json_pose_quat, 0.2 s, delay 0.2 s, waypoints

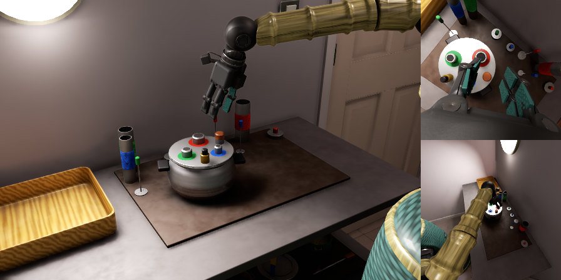R 760 -95 246, 34 7 -94, 18 -98 -1, 51. Base. Camera -68 653 702, 67 -59 -45, -66 -75 -2
{"arm": {"position": [0.760, -0.095, 0.246], "rotation": [0.019, -0.980, -0.087, -0.176], "gripper": 0.051}, "base": [0.000, 0.000, 0.000]}

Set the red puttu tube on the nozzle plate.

{"arm": {"position": [0.803, -0.181, 0.246], "rotation": [0.007, -0.983, -0.028, -0.181], "gripper": 0.071}}
